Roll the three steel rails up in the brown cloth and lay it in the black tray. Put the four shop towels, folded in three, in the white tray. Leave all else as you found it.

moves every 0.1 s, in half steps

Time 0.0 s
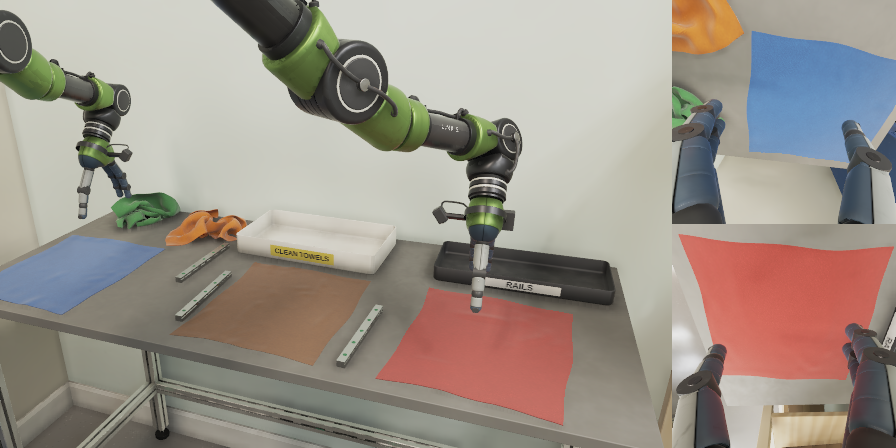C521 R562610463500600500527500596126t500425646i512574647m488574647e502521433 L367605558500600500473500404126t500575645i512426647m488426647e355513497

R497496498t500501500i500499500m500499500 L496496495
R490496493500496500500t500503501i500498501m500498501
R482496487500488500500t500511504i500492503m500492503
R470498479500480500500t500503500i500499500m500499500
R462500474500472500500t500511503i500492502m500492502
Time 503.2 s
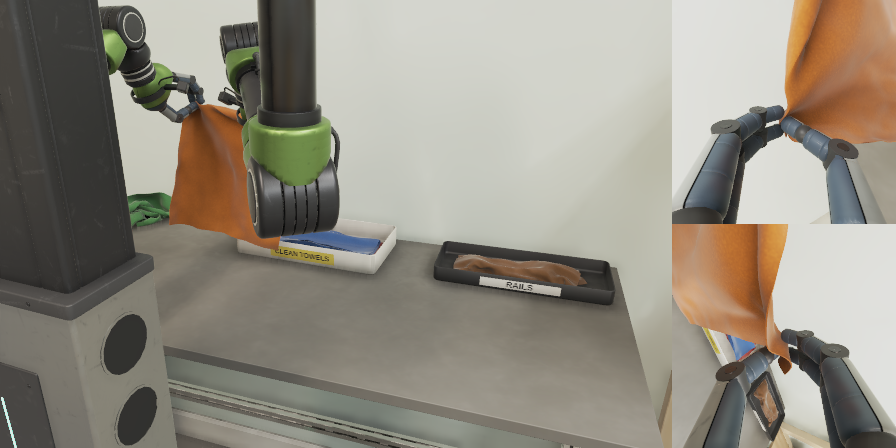C521 R476555527527546585528412539000t500493647i512505648m488506648e488552412 L428547547543541580477591465000t500506642i512492646m488493645e381551438

R507456507493502478500 L502502504491478499500
R505460506494502481500 L502502504493480500500
R505470503 L502500501493486500500
R502482501498502492500 L501500498
hold
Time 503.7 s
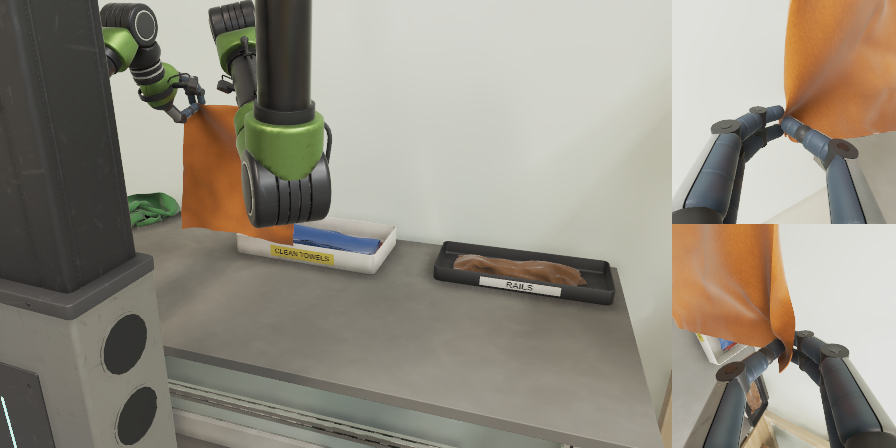C521 R477549528533546583518411542000t500493647i512505648m488506648e486552419 L428548548534545583482589458000t500505642i512492646m488493645e381551442

hold
hold
hold
hold
hold
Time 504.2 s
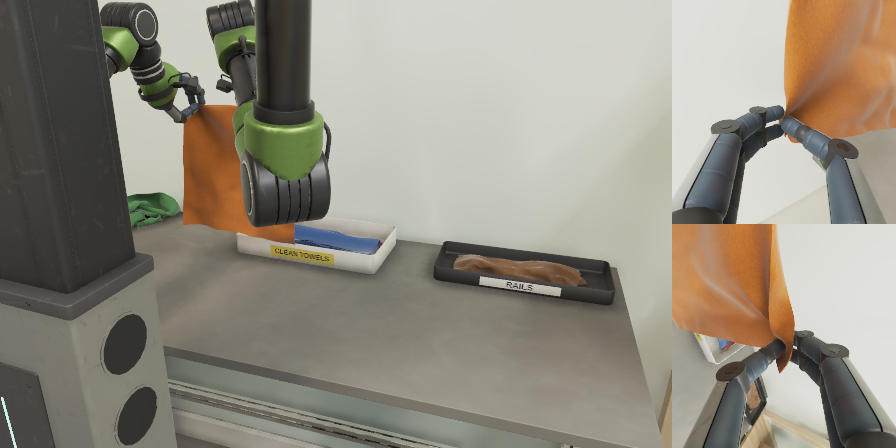C521 R477548528534545583518411542000t500493647i512505648m488506648e486552420 L428548548533546583483589458000t500505642i512492646m488493645e381551442

hold
hold
hold
hold
hold
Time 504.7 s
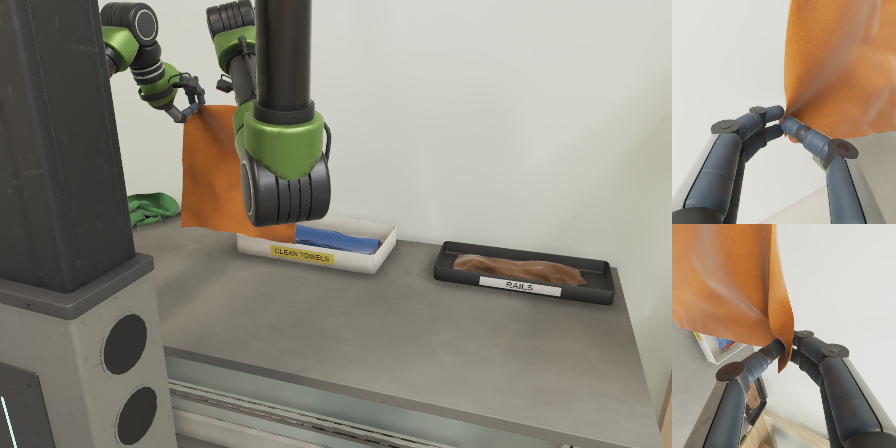C521 R477548528534545583518411542000t500493647i512505648m488506648e486552420 L428548548533546583482589458000t500505642i512492646m488493645e381551442

hold
hold
hold
hold
hold
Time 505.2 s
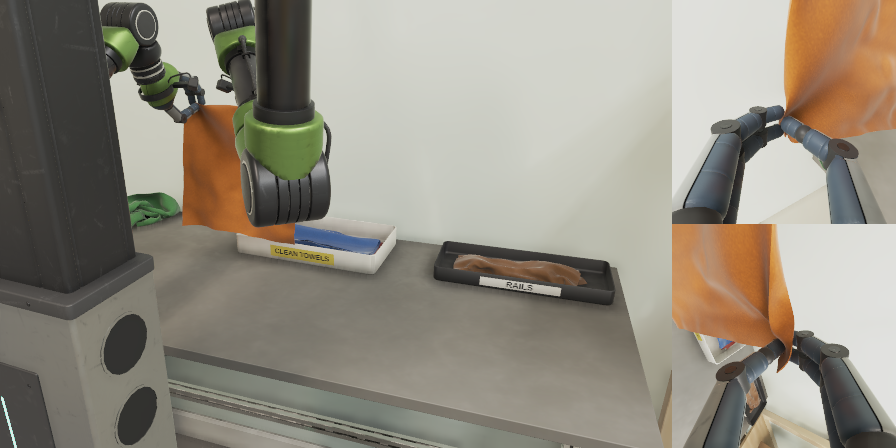C521 R477548528534545583518411542000t500493647i512505648m488506648e486552420 L428548548533546583482589458000t500505642i512492646m488493645e381551442

hold
hold
hold
hold
hold
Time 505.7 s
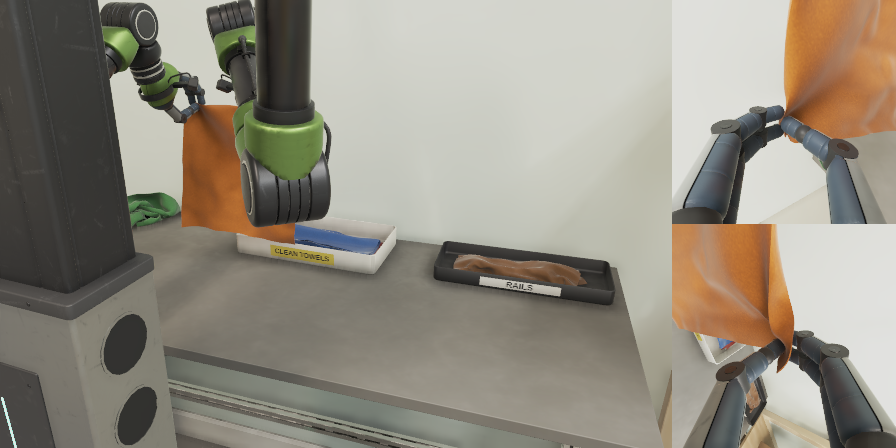C521 R477548528534545583518411542000t500493647i512505648m488506648e486552420 L428548548533546583482589458000t500505642i512492646m488493645e381551442

hold
hold
hold
hold
hold
hold
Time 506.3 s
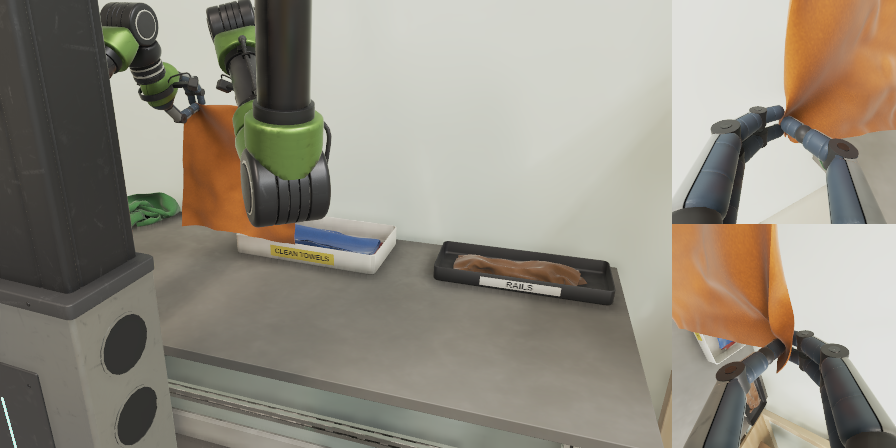C521 R477548528534545583518411542000t500493647i512505648m488506648e486552420 L428548548533546583482589458000t500505642i512492646m488493645e381551442

hold
hold
hold
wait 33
R509494504 L507496505
R519490511497500501500 L515492513
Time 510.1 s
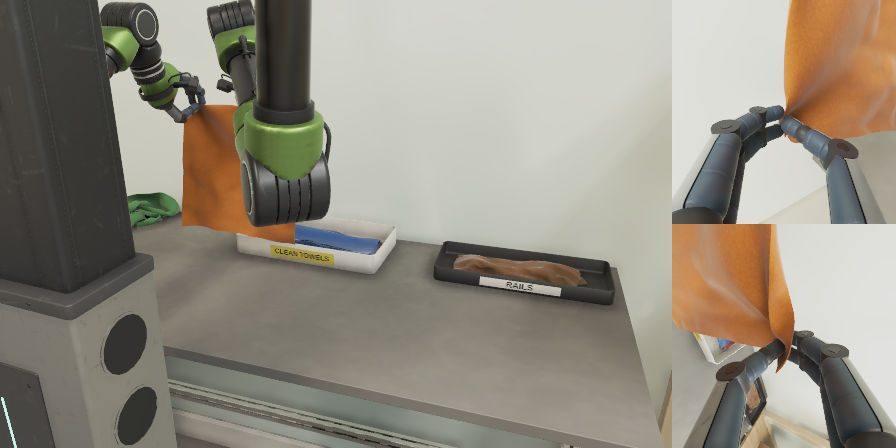C521 R477548528533545583518411542000t500494647i512505648m488506648e486552420 L428548549533546583483589458000t500505642i512492646m488493645e381552443

R529486518 L523490523497500501500
R534484521 L529488528
R539484525497500501500 L532486532
R541482529 L535486534497500501500
R544484528496500502500 L537488535496500502500
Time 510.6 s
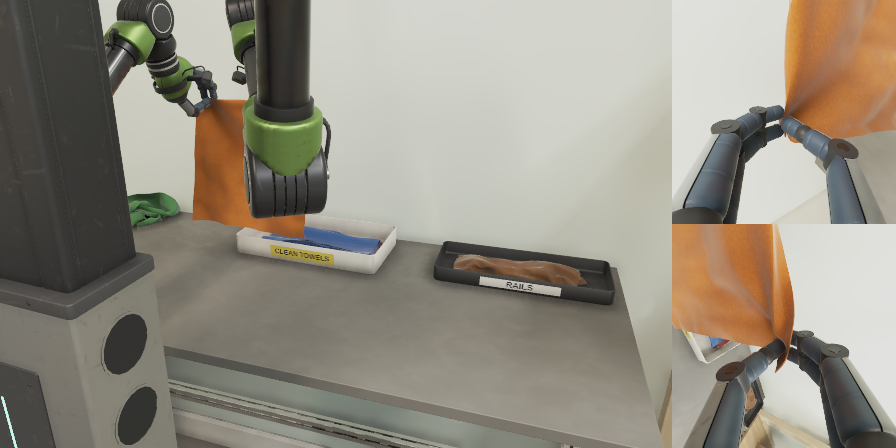C521 R484545534533547582518412544000t500494647i512505648m488506648e485551425 L434546555533547582482588456000t500505642i512492646m488493645e386552452

R546482532 L538486536i500510495
R549486534496500502500 L541490539496502502500
R551488535 L543490540
R553492537496500499500 L546494542496500499500t500490496
R554494538496500499500 L546496542494500501500
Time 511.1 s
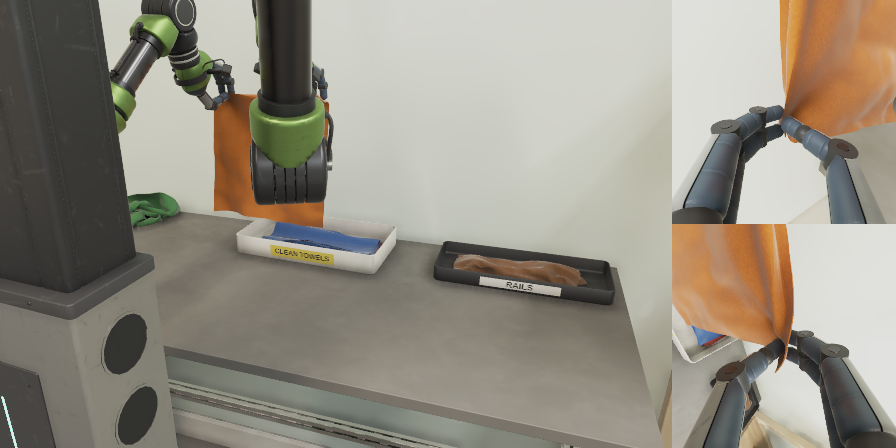C521 R493543541532550580519413546000t500494647i512505648m488506648e486550433 L442545563533550580481587454000t500505642i512492646m488493645e392552463

R555496540 L548498543
R556498542497502501500 L548498543i500511495
R556498542496502502500 L550498544497500501500m500510495
R556498542 L550498544497500501500
R556500542496500502500 L550500544496500502500
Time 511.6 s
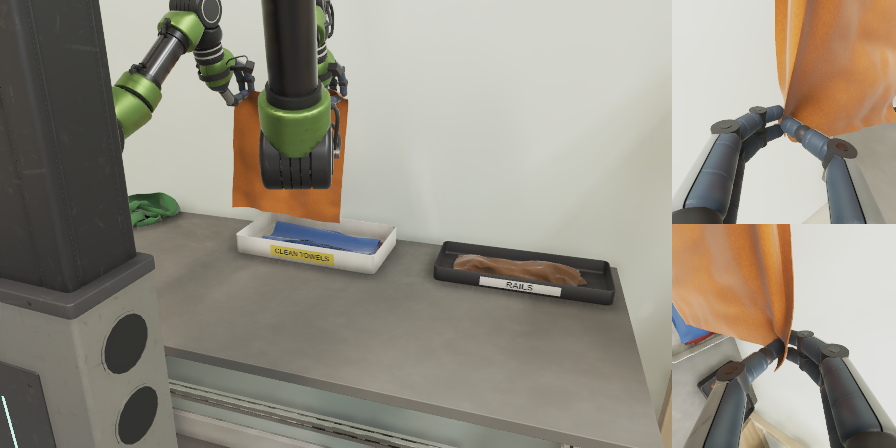C521 R504543549532552579520415548000t500494647i512505648m488506648e488547441 L452545572533552579480586452000t500505642i512492646m488493645e399549474

R556500542497500501500 L550500544
R554500542497500501500 L548502543
R555500540 L548502540497500501500
R550500540497502501500 L546504539
R549502539497500501500 L543504537497500501500
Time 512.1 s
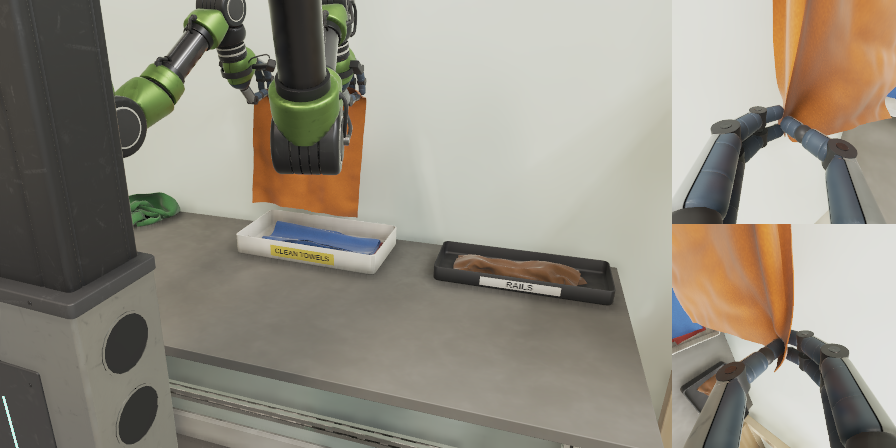C521 R514544558531554578520416550000t500494647i512505648m488506648e492544449 L462546580532554578480584450000t500505642i512492646m488494645e406546482

R545502536497500501500 L541504536497500501500
R544502535497500501500 L539504535
R542502531 L537506531497500501500
R537502528497502501500 L533506526
R526502518 L522504518
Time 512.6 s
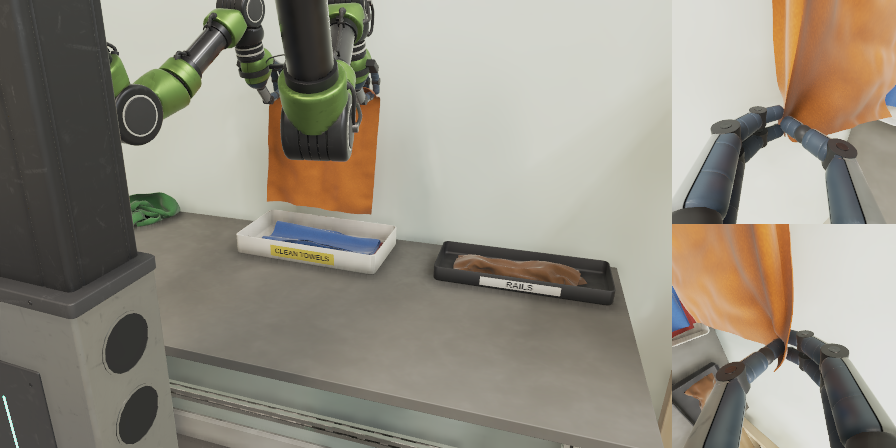C521 R521544564531556577521417552000t500494647i512505648m488506648e495541456 L469547586532555577479583449000t500505642i512492646m488494645e411542489

hold
hold
hold
hold
hold
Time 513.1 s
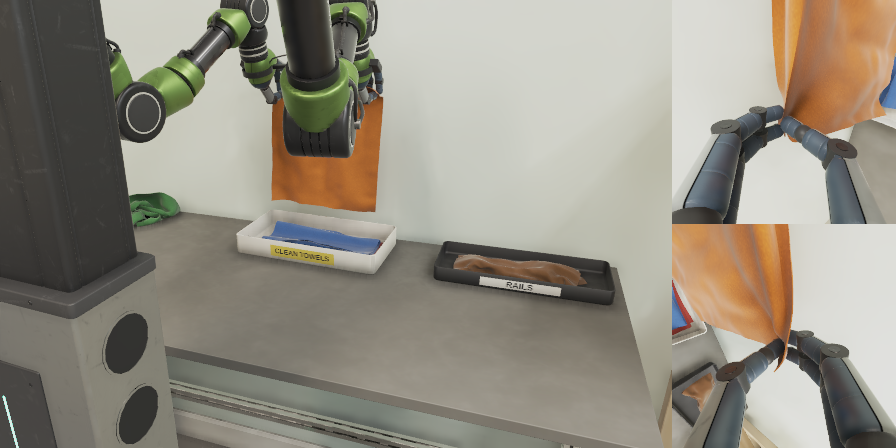C521 R523545566531556577521417552000t500494647i512505648m488506648e496540457 L471547587532555577479583449000t500505642i512492646m488494645e412541490

hold
hold
hold
hold
hold
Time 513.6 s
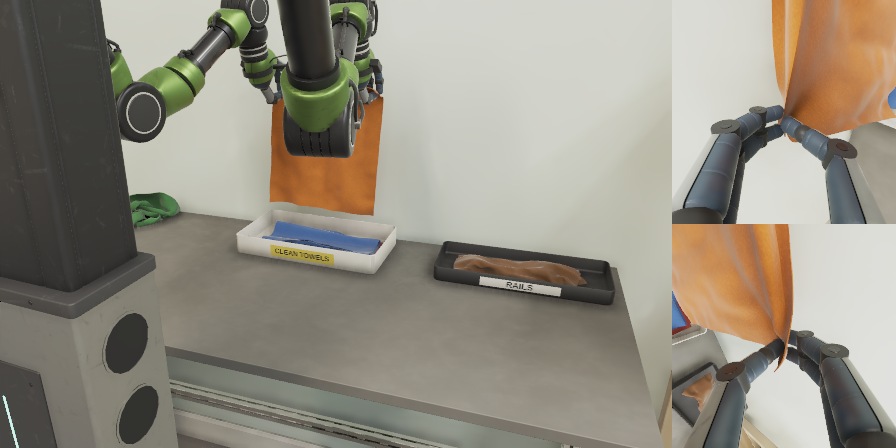C521 R523545566531556577521417552000t500494647i512505648m488506648e496540457 L471547587532555577479583449000t500505642i512492646m488494645e412541490

hold
hold
hold
hold
hold
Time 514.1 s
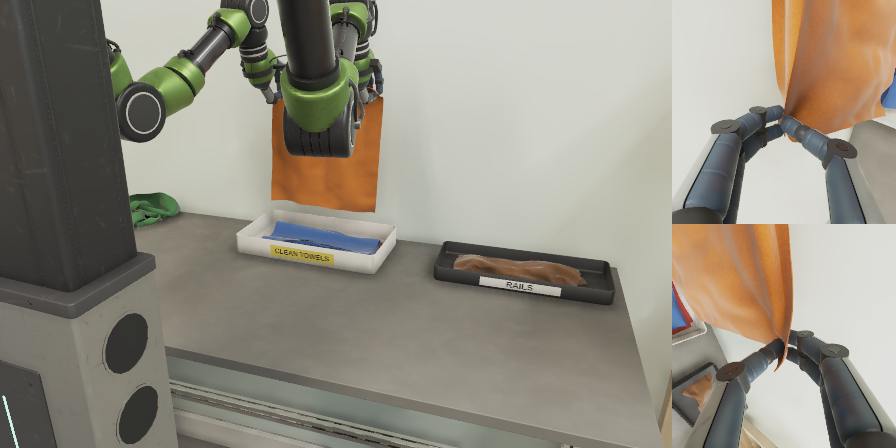C521 R523545566531556577521417552000t500494647i512505648m488506648e496540457 L471547587532555577479583449000t500505642i512492646m488494645e412541490

hold
hold
hold
L496500499499498502500
R501500506 L499502504
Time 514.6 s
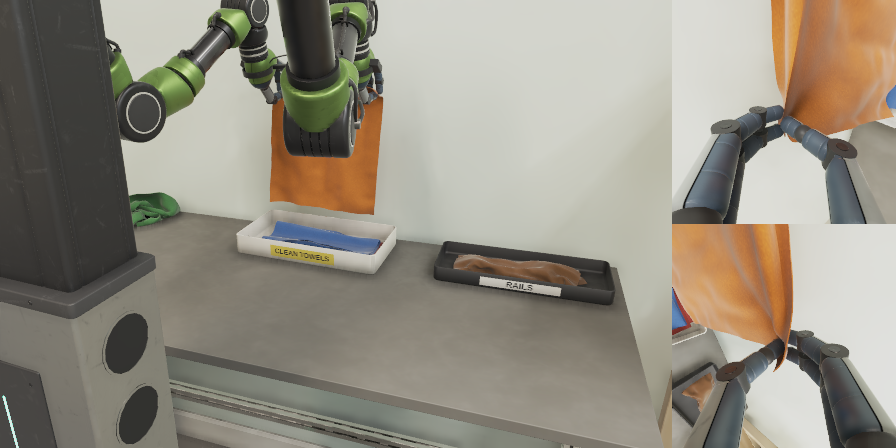C521 R523545566531556577521417552000t500494647i512505648m488506648e496540457 L471547587532556577479583448000t500505642i512492646m488494645e412541490

R504502512497500501500 L504506512498498503500
R505506521 L507510517496500502500
R506508523496500502500 L508512520496500502500
R505512521494500501500 L509514518494500501500
R505512518494500501500 L507516517493498503500
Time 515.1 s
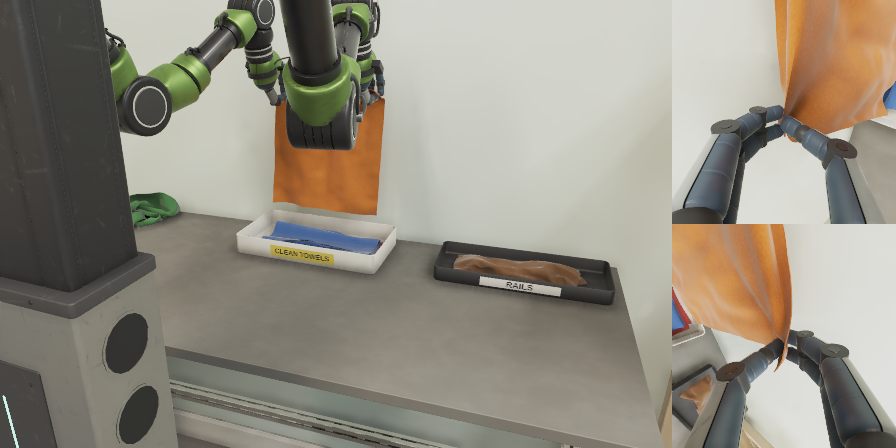C521 R524546570531558575522419554000t500494647i512505648m488506648e497538461 L473549591531558575478581446000t500505642i512492646m488494645e414539493

R502514511494500501500 L505520511493498503500
R499520504493500503500 L502522504493498503500
R498524499 L500526500495500504500
R498528496495500504500 L499528497495500504500
R499526494496500502500 L496528495496500502500
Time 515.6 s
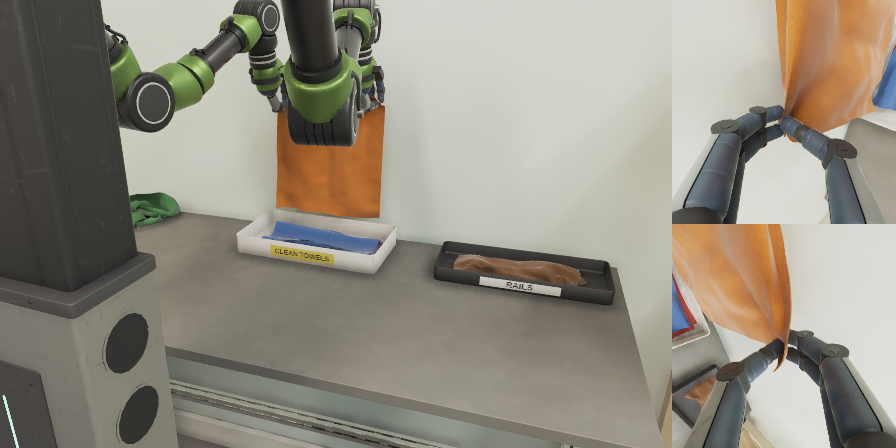C521 R524550571530561573523421557000t500494647i512505648m488506648e497537462 L473554592529562573477579443000t500505642i512492646m488494645e415537495

R497524491496500502500 L497524491494500501500
R493520483 L493520483
R488514475497500501500 L490514476
R486512468497500501500 L486512468497500501500
R485510465497500501500 L485512465
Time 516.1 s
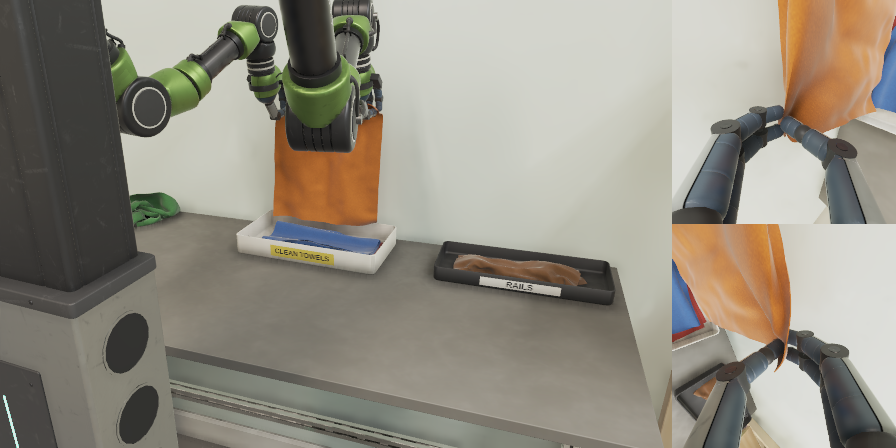C521 R523554568529563572524422559000t500494647i512505648m488506648e497539460 L472558589529564572476577441000t500505642i512492646m488494645e414539493

R486510464 L485512465499500502500
R488512465 L485512465
R488510468 L487512466
R488512468 L486510468
R487510469 L487510469
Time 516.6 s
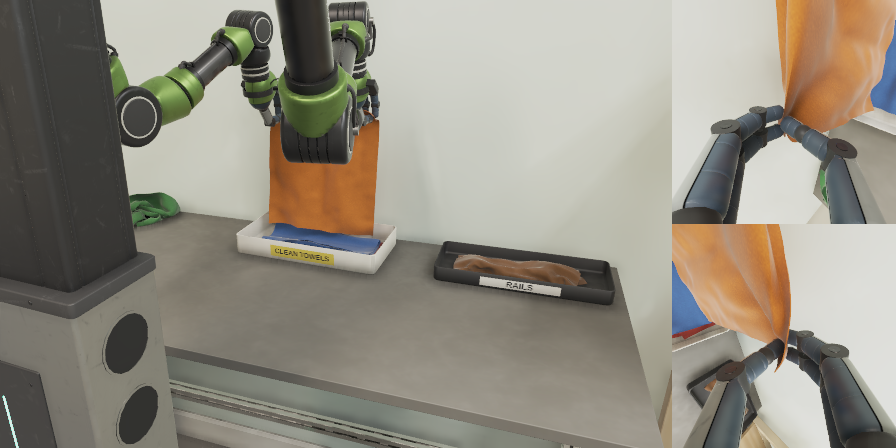C521 R520557562529564571524423559000t500494647i512505648m488506648e496542454 L469561582528564571476577441000t500505642i512492646m488494645e411542488

R487510469 L487508469
R488508472 L488508472
R489506473 L489506473
L491504482
hold
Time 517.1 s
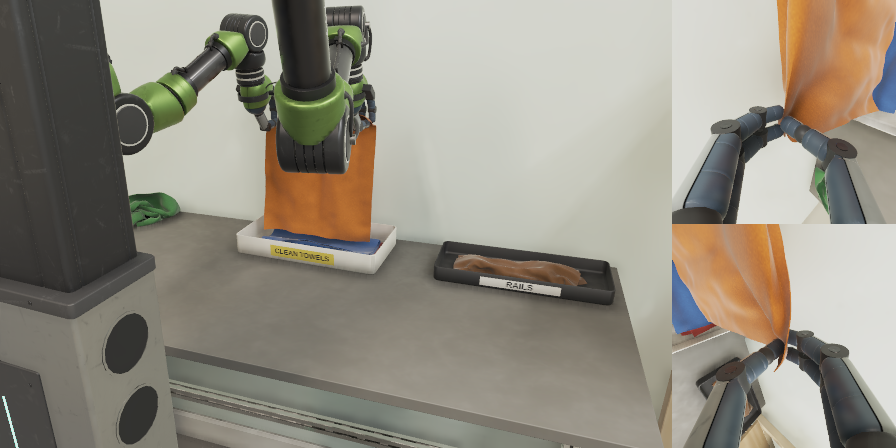C521 R518558557529564571524423559000t500494647i512505648m488506648e494544449 L467562578528564571476577441000t500505642i512492646m488494645e409544484

hold
hold
R499500497 L499498497
hold
hold
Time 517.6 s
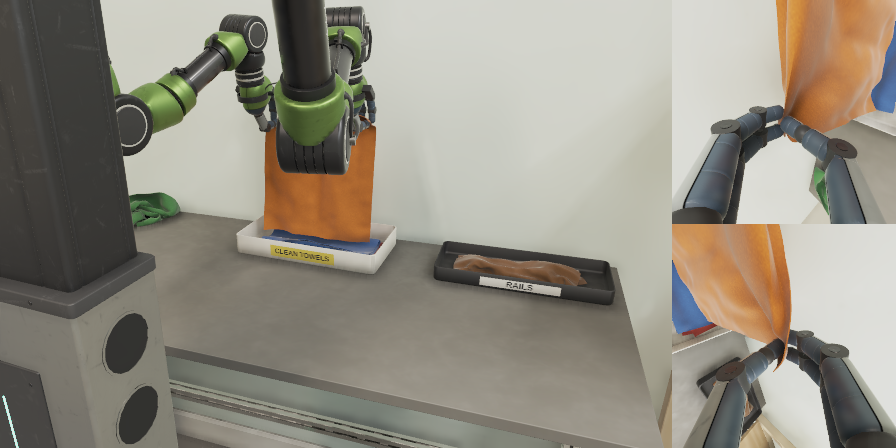C521 R518559557529564571524423559000t500494647i512505648m488506648e494544449 L467562578528564571476577441000t500505642i512492646m488494645e408545483

hold
R498498496
hold
R497498498
hold
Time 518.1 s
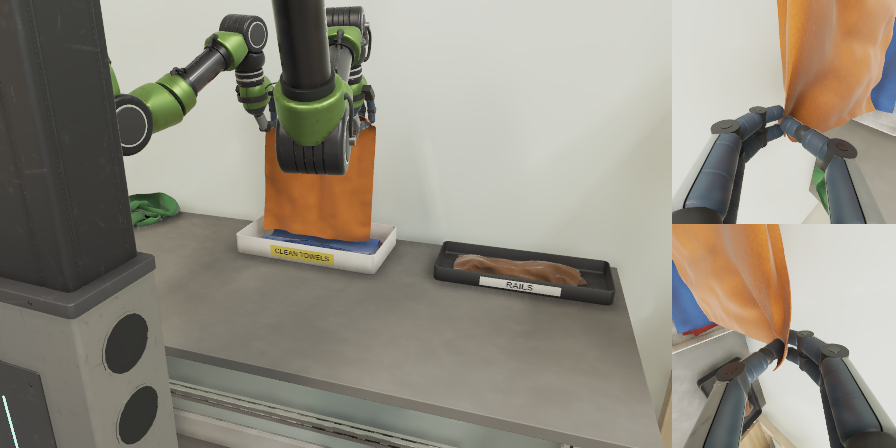C521 R518559557529564571524423559000t500494647i512505648m488506648e494544449 L467562578528564571476577441000t500505642i512492646m488494645e408545483

hold
hold
hold
R499498497
hold
hold
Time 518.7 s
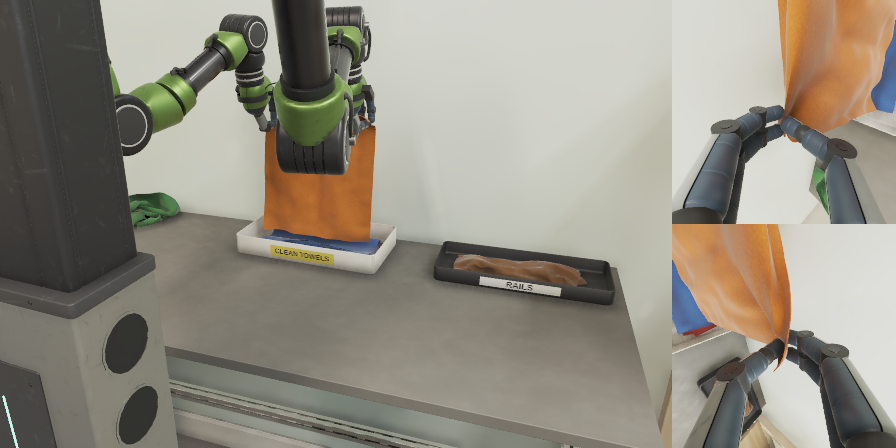C521 R518559557529564571524423559000t500494647i512505648m488506648e494544449 L467562578528564571476577441000t500505642i512492646m488494645e408545483

hold
hold
hold
hold
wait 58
R499494497 L498494499
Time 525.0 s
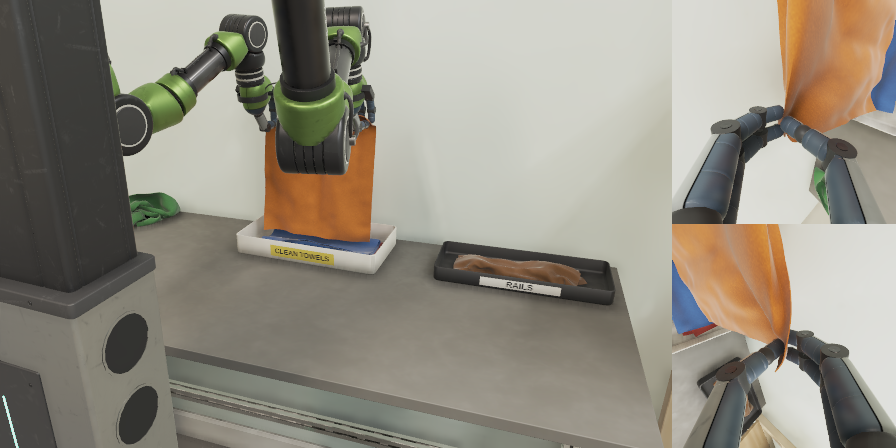C521 R518559557529564571524423559000t500494647i512505648m488506648e494544449 L467562578528564571476577441000t500505642i512492646m488494645e408545483

R500490500 L500490500
R502484501 L502486501
R502482501 L502484501501500498500
R502482504 L502484504
R502482504503500499500 L502484504501502498500
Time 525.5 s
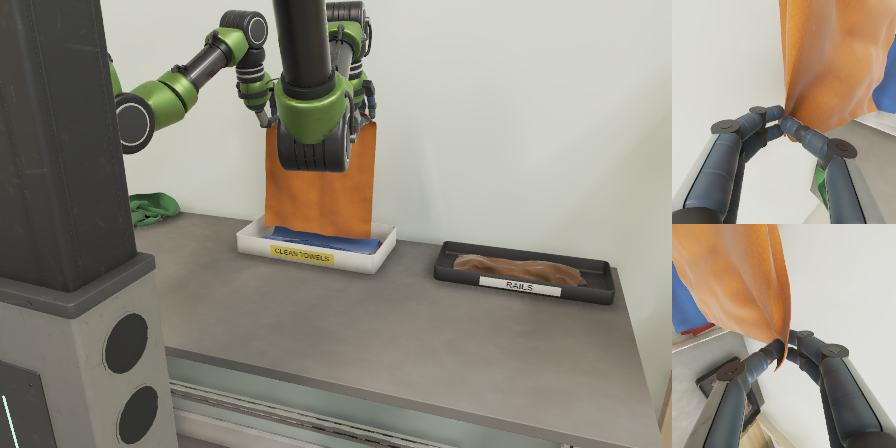C521 R518556557529564571524423559000t500494646i512505648m488506648e494544450 L468560578529564571476577441000t500505642i512492646m488494645e409544484

R503482507 L503484507
R504484508 L503484507501502498500
R506486509 L503486509
R506488512 L506488512503500499500
R507488515501500498500 L507490517
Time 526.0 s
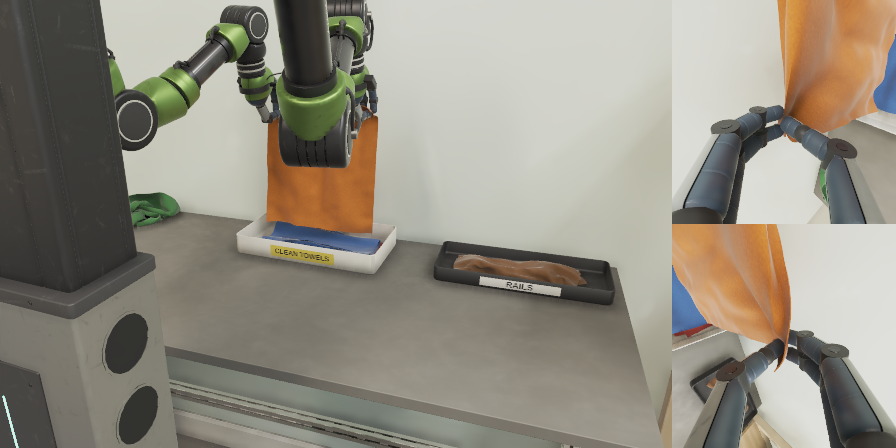C521 R519554560529563572524422558000t500494646i512505648m488506648e495543452 L469558580530563572476578442000t500505642i512492646m488494645e410543486

R508488520 L510490521
R510488524 L510490524501500498500
R511490527 L511490527
R512490528503500499500 L511492527501500498500
R512492528 L509494528
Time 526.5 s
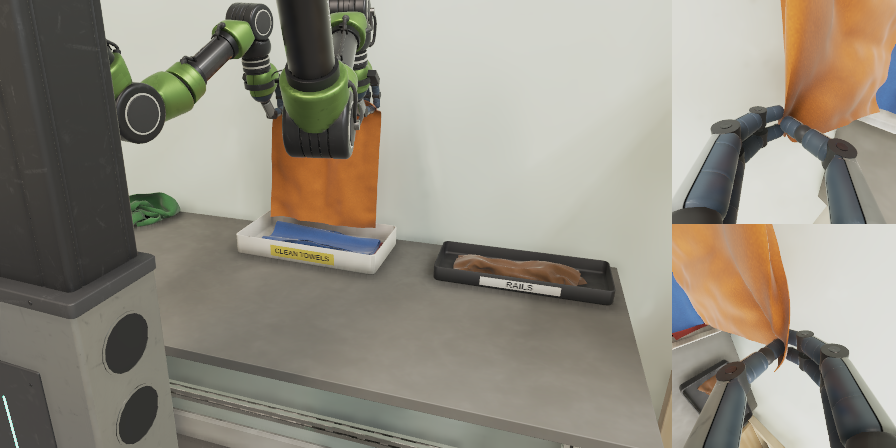C521 R521552565530562572523422558000t500494646i512505648m488506648e496540457 L471556586530562572476578442000t500505642i512492646m488494645e412541490

R512494525 L509496526
R510496524 L510498524
R508500523500500500500 L510502521
R508504520 L508506520
R507508517497500501500 L506510516499500502500
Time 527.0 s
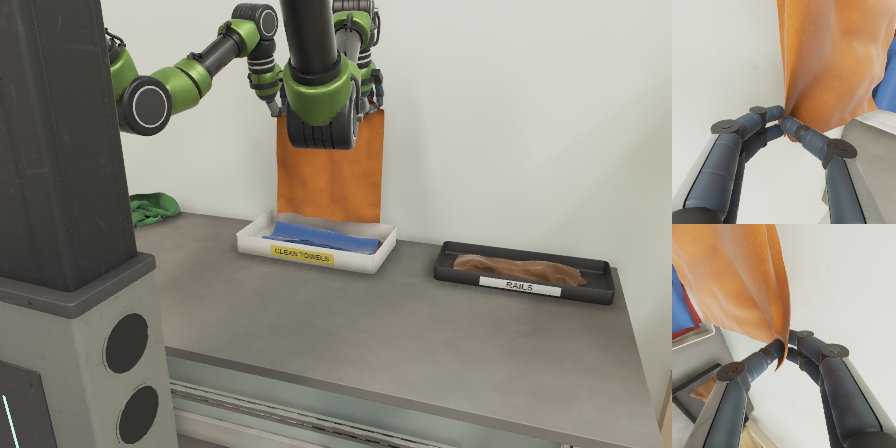C521 R524552570530562572524422558000t500494646i512505648m488506648e497538461 L473557591530562572477578442000t500505642i512492646m488494645e414539493

R505510513 L504514512
R503514507497500501500 L503516507
R502516501 L501516503497500501500
R499518497497500501500 L499518497
R497518493 L498518496497500501500
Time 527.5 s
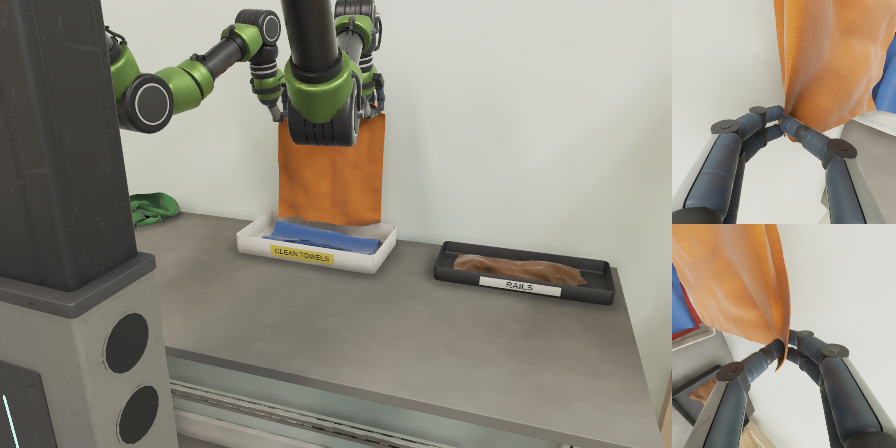C521 R524555571529564571524423559000t500494646i512505648m488506648e498537462 L473560592529564571476577441000t500505642i512492646m488494645e415538494

R497518491 L496516492
R494516488499500502500 L495514489
R493512483 L493512483
R490510479 L492510477
R491508474 L489508473
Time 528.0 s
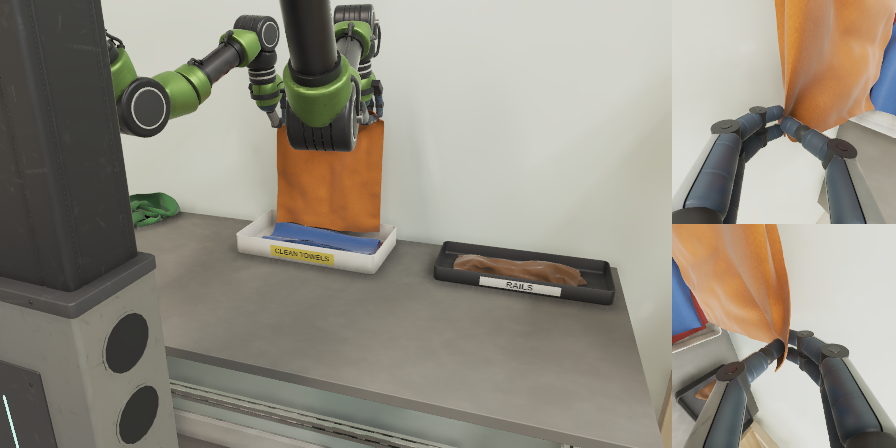C521 R523558569529564571524423560000t500494646i512505648m488506648e497538460 L473563590529564571476577441000t500505642i512492646m488494645e414539493

R489508473 L488506472
R489508473 L489506473
R489508473 L488508475
R488508475 L490508476499500502500
R490508476 L490506476
